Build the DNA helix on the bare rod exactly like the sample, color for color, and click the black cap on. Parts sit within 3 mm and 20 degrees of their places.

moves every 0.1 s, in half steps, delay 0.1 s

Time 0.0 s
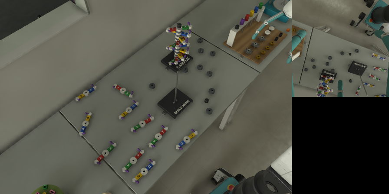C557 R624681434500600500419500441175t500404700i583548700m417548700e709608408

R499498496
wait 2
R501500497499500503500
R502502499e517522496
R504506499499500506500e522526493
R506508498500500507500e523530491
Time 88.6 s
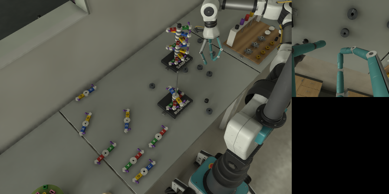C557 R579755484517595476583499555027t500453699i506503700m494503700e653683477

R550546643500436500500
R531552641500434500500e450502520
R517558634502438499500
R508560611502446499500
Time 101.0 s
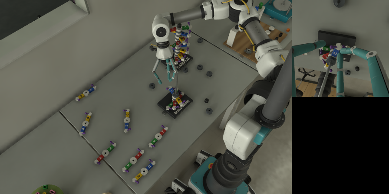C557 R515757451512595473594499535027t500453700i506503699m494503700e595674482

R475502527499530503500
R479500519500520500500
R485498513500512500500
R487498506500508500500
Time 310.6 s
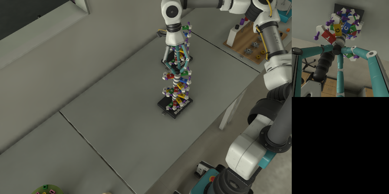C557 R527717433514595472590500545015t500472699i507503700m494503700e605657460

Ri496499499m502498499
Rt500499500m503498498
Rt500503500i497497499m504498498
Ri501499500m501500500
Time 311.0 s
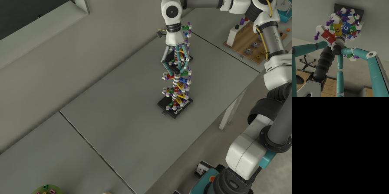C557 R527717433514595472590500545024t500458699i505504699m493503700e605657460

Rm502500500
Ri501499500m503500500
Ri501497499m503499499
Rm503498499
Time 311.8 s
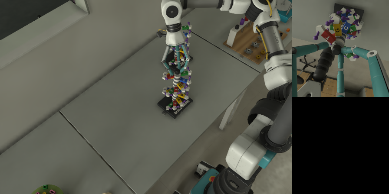C557 R527717433514595472590500545022t500461699i507503699m496504699e605657460

R503496498
R505492497505500504500
R509482492533500516500
R509472484558500528500
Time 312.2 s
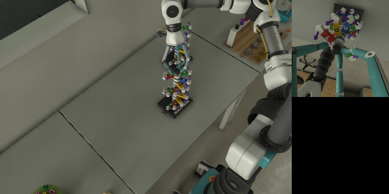C557 R527717434514595472590500545021t500461699i504502700m494501700e605657460

R506468481555500528500i501502499m501503500e545448484
R499470484t500501500e527460486
R489480488e503476491
R480488489e488492496
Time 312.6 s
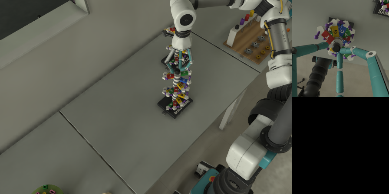C557 R527713433501600498590500545022t500461699i506503699m494503700e611649458

R480494485e482498498
R483498485
R488504489
R495510493
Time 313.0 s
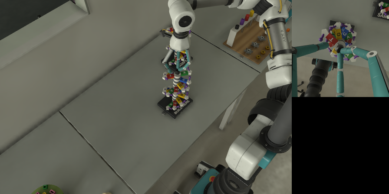C557 R524712432500600500590500544022t500462699i506503699m494503700e609647457

R499514496
R501516497
R501520497
R499524498i498500501m500500501
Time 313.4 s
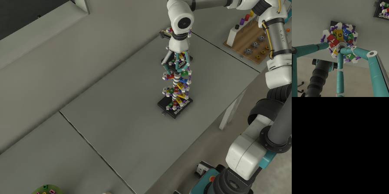C557 R524713431500600500590500544022t500462699i506503699m495503699e608648458

R499528498i498500502
R499530498i497500503m500501503
Ri496500502
R498530497i495501502m501502503
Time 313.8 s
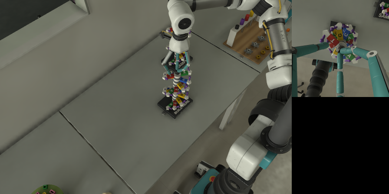C557 R524714431499600500590500544021t500462699i506503699m494503699e608648458

hold
hold
hold
R499520498
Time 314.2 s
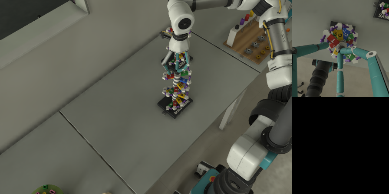C557 R524713431499600501590500544022t500462699i506503699m494503700e608648458

R499510498
R499500498
R502492499
R509488499i501499498m501499498
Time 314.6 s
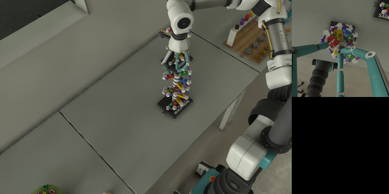C557 R523713431500600500590500544022t500462699i505504701m494504701e607648457

R516488501i503499497m499499497
R523490506i501499498m501499497
R525498507m501500500
R519510506i499500501
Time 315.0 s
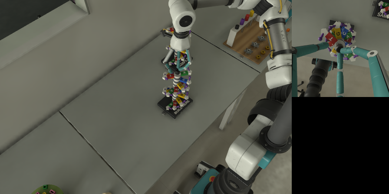C557 R526712432500600500590500545022t500462699i506503699m494503698e609648458

R512520504m500500501
R506524501e512508504
R502524499
R497518495
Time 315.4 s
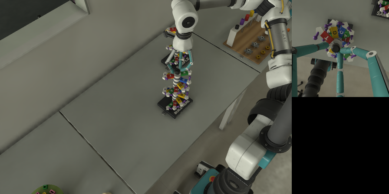C557 R528715433500600500590500545022t500462699i506503700m494503700e612650458

R495512493
hold
R497502495
hold
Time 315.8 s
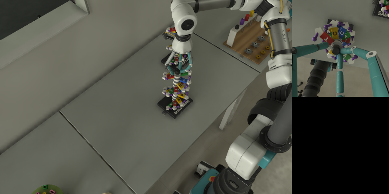C557 R527717433500600500590500544022t500462699i506503700m494503700e612650459

Ri499500499m501500499
Rm502500499
Ri498499499
Rt500512500
Ri498498499
Rt500508500i497497500m501500500
hold
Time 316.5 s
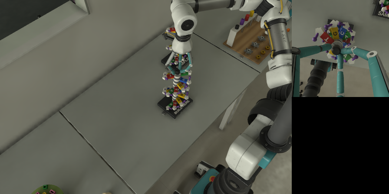C557 R527717433500600500590500544015t500472699i506504699m494504699e612650459

Rt500502500i497496500m500499500
Rt500503500i497496499
Rt500504500i497496498
Rt500505500i498496497
Rt500505499i498496496m502499500
Rt500505498
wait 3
R501494497
hold
R501492497
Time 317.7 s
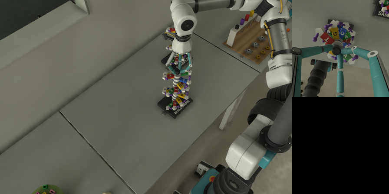C557 R527717433500600500590500545014t500473699i506504698m494504700e612650459

R499492496
hold
hold
hold
hold
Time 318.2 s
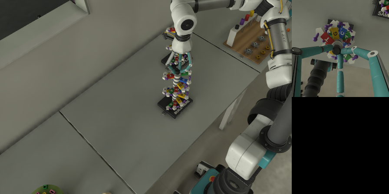C557 R527717433500600500590500544014t500473699i506504698m494504700e612650458

Rt500486500i499499503m501499499
Ri498498503m501498498
R501496497t500485500i497497503m502498498
Rt500497500i496497500m502498498
Rt500502500i496496497
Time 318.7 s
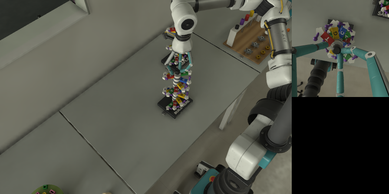C557 R527716433500600500590500545024t500459699i506504702m494503699e612650458

Rt500504500i501499497
hold
hold
Rt500501500i499500499m500501502
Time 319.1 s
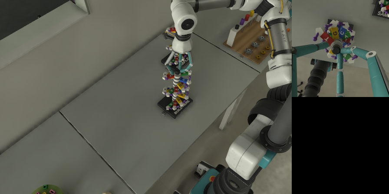C557 R527717433500600500590500545022t500461699i507503700m494503698e612650458

Ri497499499m500501503
Rm500501503
Ri496498498m501500500
Rm501499498
Ri497497498
Rt500513500i518509500m485508499
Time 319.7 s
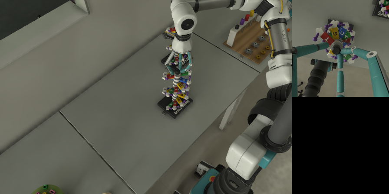C557 R527717433500600500590500544022t500462699i505504699m494504701e612650458

R503496498t500508500i527514500m480511499
R507494500t500498500i527515500m479512500
R505482504t500487500i516510500m483510500
R503468505t500484500i511507500m485509500
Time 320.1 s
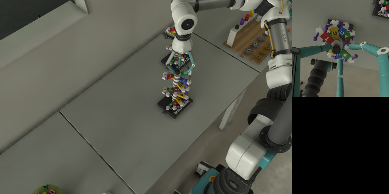C557 R527716433500600500590500545051t500469699i530517699m475514700e612650458

R504440502t500484500i511507501m485509500
R514414493t500484500i513508500m485509500
R536396475t500488500i511507500m488507500
R562390455t500493500i507504500e546462483
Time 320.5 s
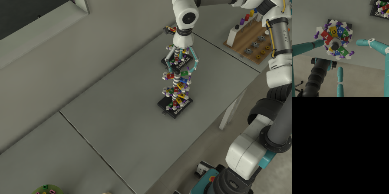C557 R528709434500600500590500544093t500447700i545526700m455526700e613647458

R583404441e561468483
R595422433e566476484
R588450434e564488487
R576472445
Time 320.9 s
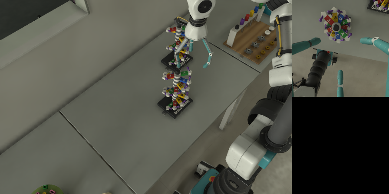C557 R540693426499600500590501545108t500440700i552530700m448530700e621642455

R558488458
R541494467
R524496479
R514498485
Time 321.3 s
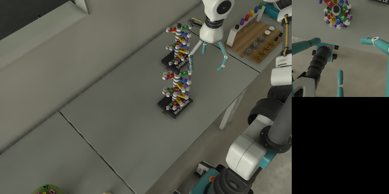C557 R550690419499600500590501544108t500440700i552530700m448530700e628641453

hold
hold
hold
hold
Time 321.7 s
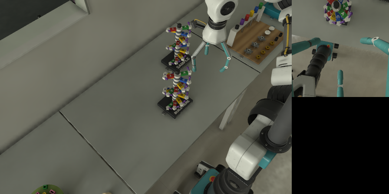C557 R552690418500600500590500545108t500440700i552530700m448530700e629641453

hold
hold
hold
hold
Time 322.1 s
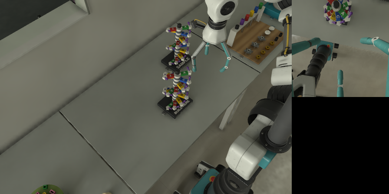C557 R552690418500600500590500545108t500440700i552530700m448530700e629641453

hold
hold
hold
hold
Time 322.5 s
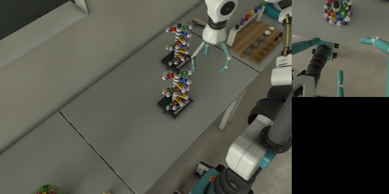C557 R552690418500600500590500545108t500440700i552530700m448530700e629641453

done
